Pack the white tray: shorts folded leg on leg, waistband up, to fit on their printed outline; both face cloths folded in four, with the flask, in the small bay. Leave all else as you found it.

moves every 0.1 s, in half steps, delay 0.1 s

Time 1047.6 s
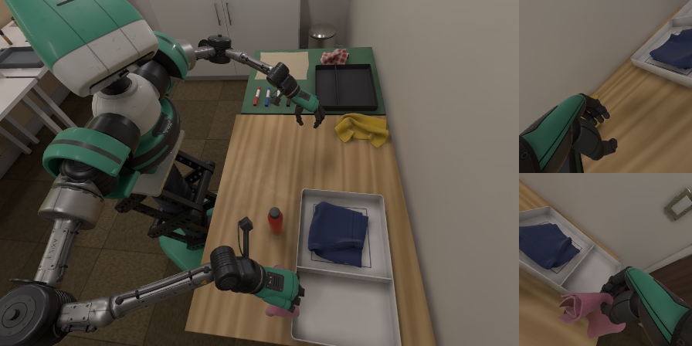C555 R496672284500600500599500485005t509540623i522558625m505562625r487556622l473558609e390615264 L529680431507600497405507532039t515480624i521426625m504426626r487425622l472423609e444640503

hold
hold
hold
hold
hold
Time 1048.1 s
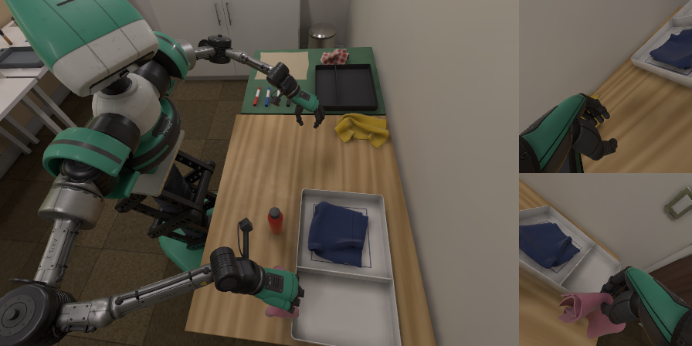C555 R496672283500600500599500485005t509540623i522558625m505562625r487556622l473558609e390615264 L529680431507600497405507532039t515480624i521426625m504426626r487425622l472423609e444640503

R498498498
hold
R500498500
hold
hold
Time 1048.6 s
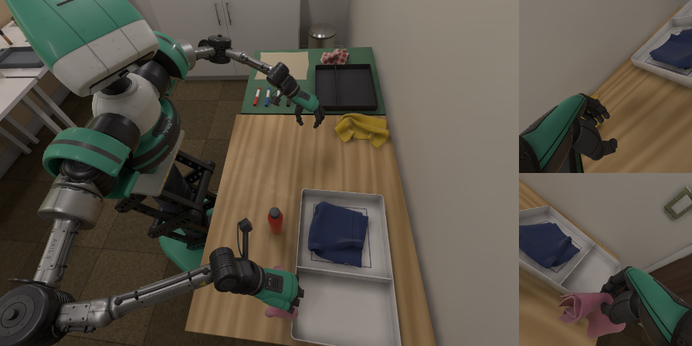C555 R496672283500600500599500485005t509540623i522558625m505562625r487556622l473558609e390615264 L529680431507600497405507532039t515480624i521426625m504426626r487425622l472423609e444640503

hold
hold
hold
hold
hold
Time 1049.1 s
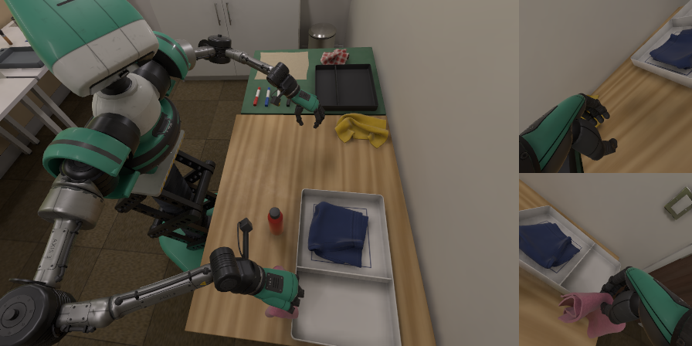C555 R496672283500600500599500485005t509540623i522558625m505562625r487556622l473558609e390615264 L529680431507600497405507532039t515480624i521426625m504426626r487425622l472423609e444640503

hold
hold
hold
hold
R500508500
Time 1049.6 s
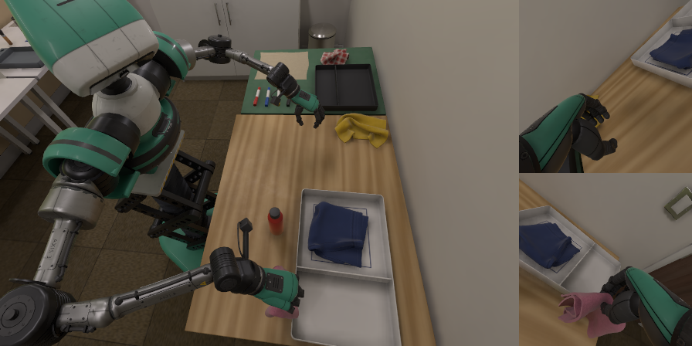C555 R496672283500600500599500485005t509540623i522558625m505562625r487556622l473558609e390615264 L529680431507600497405507532039t515480624i521426625m504426626r487425622l472423609e444640503

R502520498
R504528498
R506530497
R506530497
R508528499
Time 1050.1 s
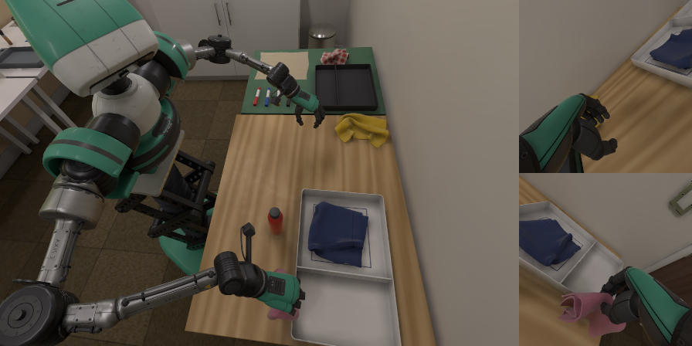C555 R497678283500600500599500485005t509540623i522558625m505562625r487556622l473558609e392616264 L529680431507600497405507532039t515480624i521426625m504426626r487425622l472423609e444640503

R512524499
R518520498500502498500
R526516497
R530516496e533506504
R536514496e533504504
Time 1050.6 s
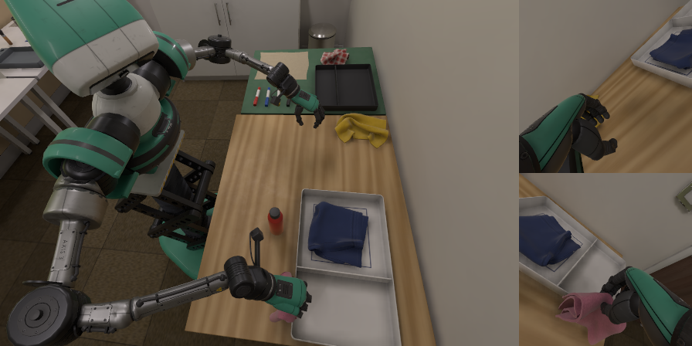C555 R503685282500600500599500485005t509540623i522558625m505562625r487556622l473558609e398619264 L529680431507600497405507532039t515480624i521426625m504426626r487425622l472423609e444640503

R538514496e535506506
R538516496
R538516496
R536518496
R534520496
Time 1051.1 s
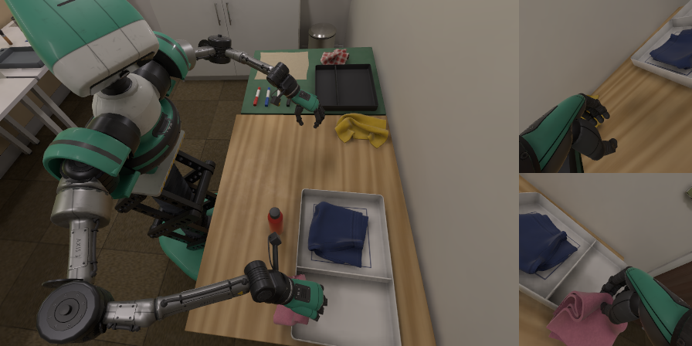C555 R513689281500600500599500485005t509540623i522558625m505562625r487556622l473558609e408621266 L529680431507600497405507532039t515480624i521426625m504426626r487425622l472423609e444640503

R534522494
R536522494
R536524494
R536524496
R534524496
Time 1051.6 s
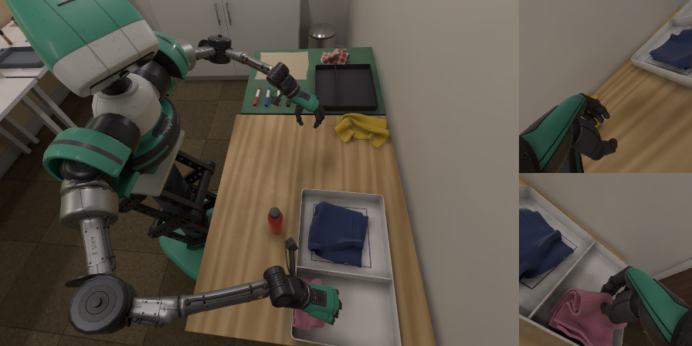C555 R522696279500600500599500485005t509540623i522558625m505562625r487556622l473558609e417625270 L529680431507600497405507532039t515480624i521426625m504426626r487425622l472423609e444640503

R534522496
R532522494
R530522494
R528522495500500500500
R528520497
